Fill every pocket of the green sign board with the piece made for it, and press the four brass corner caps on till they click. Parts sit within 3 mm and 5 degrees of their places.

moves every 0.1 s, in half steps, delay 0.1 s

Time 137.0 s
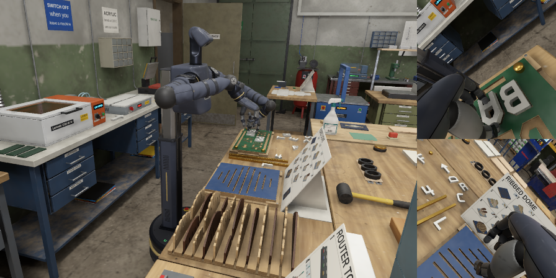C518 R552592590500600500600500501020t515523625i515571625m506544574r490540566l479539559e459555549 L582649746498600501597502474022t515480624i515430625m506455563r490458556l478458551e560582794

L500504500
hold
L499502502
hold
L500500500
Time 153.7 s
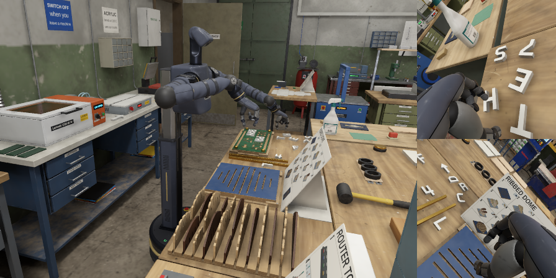C518 R553592590500600500600500501020t515523625i515571625m506544574r490540566l479539559e459555549 L638642742503600501410503457032t515485624i515421626m506457574r490459566l478461559e562581792

L579512435500436500500
L554524455502448501500e554524386
L531530474503464499500e533512419
L515522490501480498500e512510459
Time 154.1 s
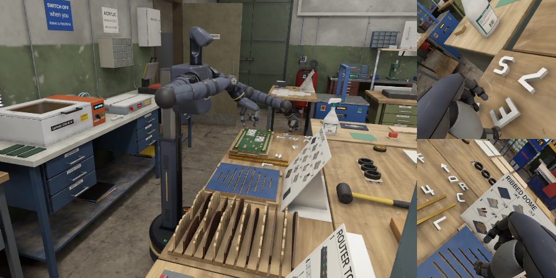C518 R553592590500600500600500501020t515523625i515571625m506544574r490540566l479539559e459555549 L650646732501600502431502428032t515485624i515421626m506457574r490459566l478461559e573586771

hold
hold
hold
L498514499t500495500i500504500
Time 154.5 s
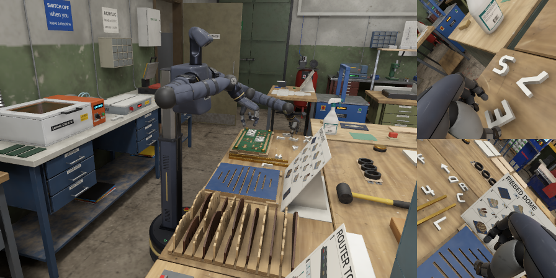C518 R552592590500600500600500501020t515523625i515571625m506544574r490540566l479539559e459555550 L651647732502600502435503424032t515485624i515421626m506457574r490459566l478461559e575588766

L498526499i500505500
L497530501t500495500i500505500
L497524501t500496500i500506500
L500518500t500496500i500506500
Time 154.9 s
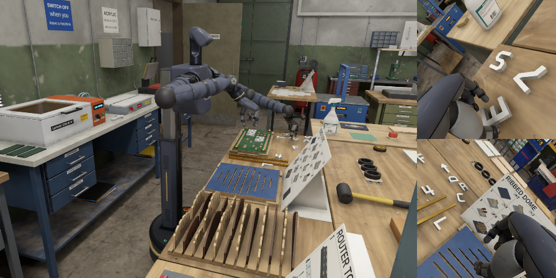C518 R552592590500600500600500501020t515523625i515571625m506544574r490540566l479539559e459555549 L651653732502600502435503424023t515480624i515427626m506457574r490459566l478461559e574590765

L500514500i500506500
L500510500t500496500i500506500
Lt500496500i500506500
Lt500496500i500506500
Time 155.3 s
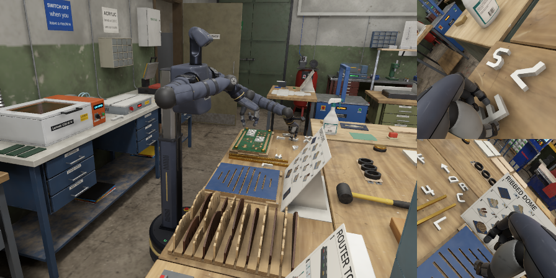C518 R552592590500600500600500501020t515523625i515571625m506544574r490540566l479539559e459555549 L651655731502600502435503424016t515476624i515433626m506457574r490459566l478461559e574591764

L500500500t500498500i500504499
Lt500494499i501508498m500500498r500500499l501500499
Lt500491498i501509497m500500497r500500497l501500497
Lm500500497
L500498500t500489498i501510498m500500497r500500497l501500497
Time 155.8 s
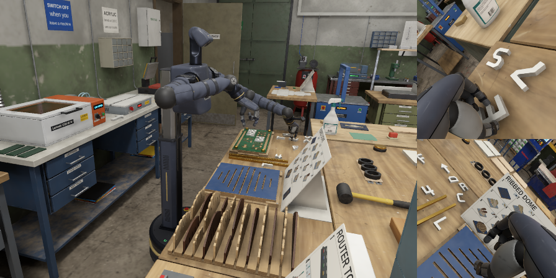C518 R552592590500600500600500501020t515523625i515571625m506544574r490540566l479539559e459555549 L651655731502600502435503424015t515476625i515435626m506457572r490459564l479461557e574591764

L500488500i501510498m500500497r499500497l500500498
L499476502500504500500t501490498m500500497l500500498
L497464501500516500500m500500497r500500497l500500498
L493458500500530500500
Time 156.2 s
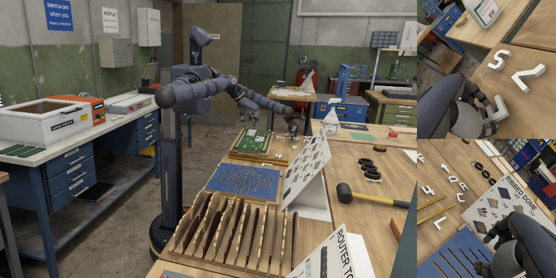C518 R553592590500600500600500501020t515523625i515571625m506544574r490540566l479539559e459555549 L651652732502600502433503426015t515475625i515435626m506456568r490460560l479461555e574589767

L481456505500550500500m500500497r500499497l500499498e479470573
L464458510500568500500e464464595
L452468512500574500500m500500497l500499498e452464599
L445480512500576500500m500499498r500499498e446464594
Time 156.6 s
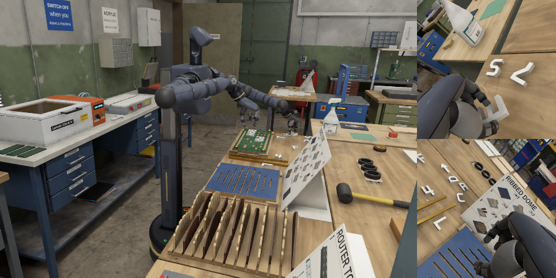C518 R553592590500600500600500501020t515523625i515571625m506544574r490540566l479539559e459555549 L646643733503600502409503459015t515475625i515435626m506456565r490459557l478460552e567582785

L442490513499576502500e444462585
L440496512499576502500m500499499r500499499l500499499
L440498512497576501500
L441500514497576501500
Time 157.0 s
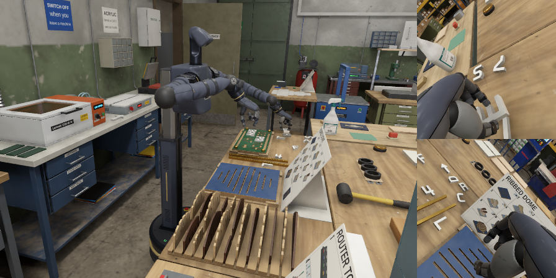C518 R552592590500600500600500501020t515523625i515571625m506544574r490540566l479539559e459555549 L633641735503600501401503515015t515475625i515435626m507455563r490458556l478459551e555574801

L444500514499572502500
L447500511499568502500
L452500512499564502500e475468523
L455500511497562501500
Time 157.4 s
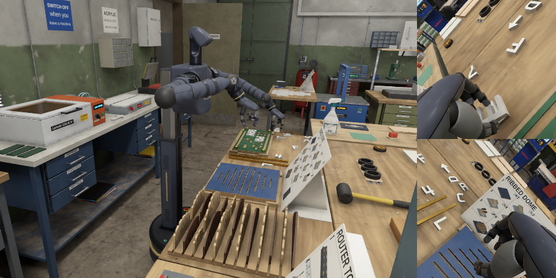C518 R552592590500600500600500501020t515523625i515571625m506544574r490540566l479539559e459555549 L621641738502600499422502563015t515475625i515435626m507455563r490458556l478458551e547567808

L455500511497562501500
L449504512499564502500
L447504511500568500500
L447506511500572500500
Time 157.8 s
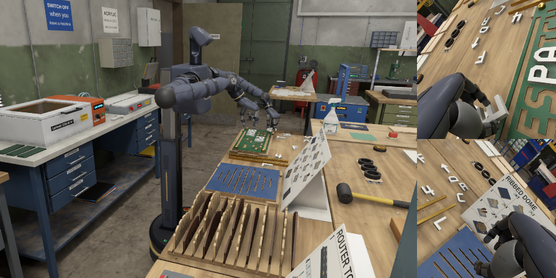C518 R552592590500600500600500501020t515523625i515571625m506544574r490540566l479539559e459555549 L610641740501600498459502591015t515475625i515435626m507455563r490458556l478458551e544566810

L447510511499574502500
L453516510498568503500
L464520507499556502500
L477520503499542502500
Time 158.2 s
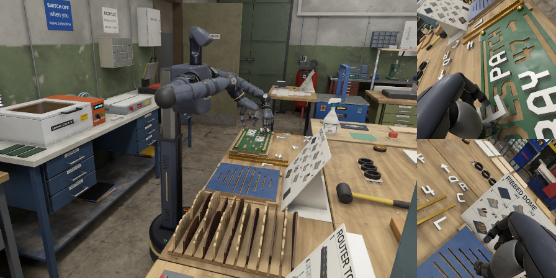C518 R552592590500600500600500501020t515523625i515571625m506544574r490540566l479539559e459555549 L600643742500600497509503600015t515475625i515435626m507455563r490458556l478458551e546568809

L489518503501528503500
L497510501502514501500
hold
hold
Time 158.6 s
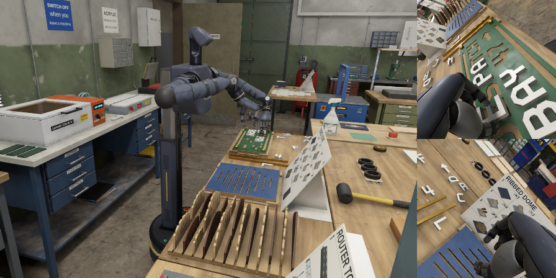C518 R553592590500600500600500501020t515523625i515571625m506544574r490540566l479539559e459555549 L598647743499600498527503596015t515475625i515435626m507455563r490458556l478458551e548570807

hold
L500504496499500502500
L501508494498500503500
L500512496
L499512497
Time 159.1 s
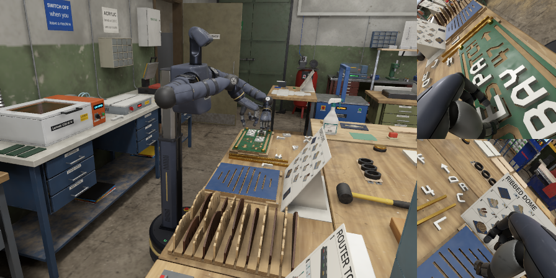C518 R552592590500600500600500501020t515523625i515571625m506544574r490540566l479539559e459555549 L598648742498600497527504596015t515475625i515435626m507455563r490458556l478458551e549571806

L500510500
L499508502
L500506500
L500504500
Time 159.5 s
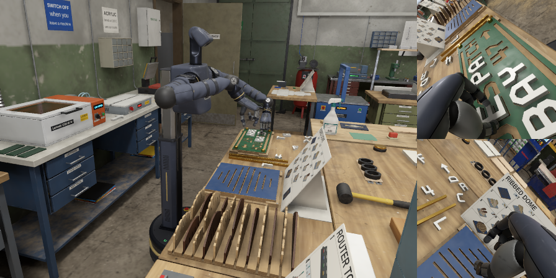C518 R552592590500600500600500501020t515523625i515571625m506544574r490540566l479539559e459555549 L598650742498600497527504596015t515475625i515435626m507455563r490458556l478458551e549572806

hold
hold
Lt500495499i501505499
L500504500t501500500i500501500
L500502500t500502500i500499500
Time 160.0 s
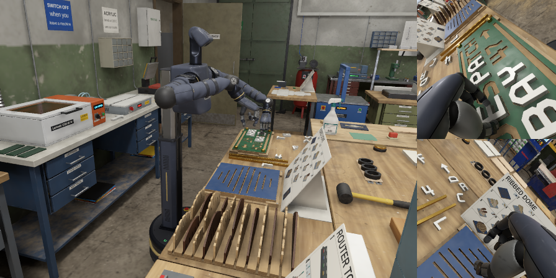C518 R552592590500600500600500501020t515523625i515571625m506544574r490540566l479539559e459555549 L598650742498600497527504596016t515475625i515434626m507455563r490458556l478458551e549572806

L500500500t500503500i500497500
L500488500t500504500i500496500
L500474500t500507500i500491500m500500502r500501502l500501501
L500464500t500503500i500493499m500501507r500503503l501502505
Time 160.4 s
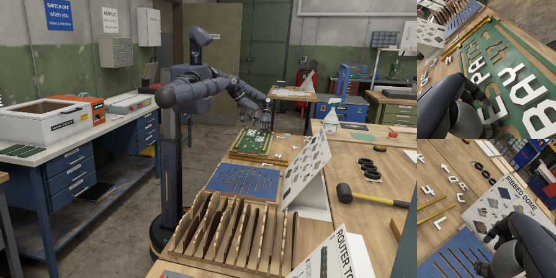C518 R553592590500600500600500501020t515523625i515571625m506544574r490540566l479539559e459555549 L598647742498600497527504596024t515481625i515429626m507455563r490458556l478459551e548571807

L498464499i500496499m500502507r500501506l500501504
L500478500t500499500m500501507r500501504l501502504
Lt500499500m500500505r500500503l501501504
Li500501500r500500502l501500504
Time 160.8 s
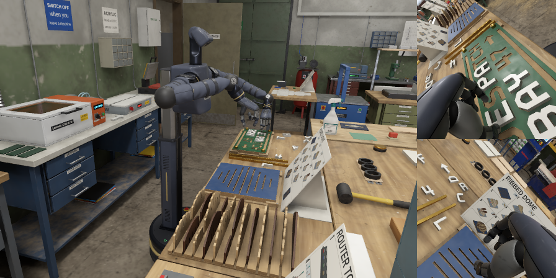C518 R552592590500600500600500501020t515523625i515571625m506544574r490540566l479539559e459555549 L598643742498600497527504596026t515482625i515425625m507457571r490460562l479461556e548569807

L500500500m500500502r500500502
L498496499500498500500r500500502
L498482499500492500500r500500502l500500501
L498462499500480500500r500500502
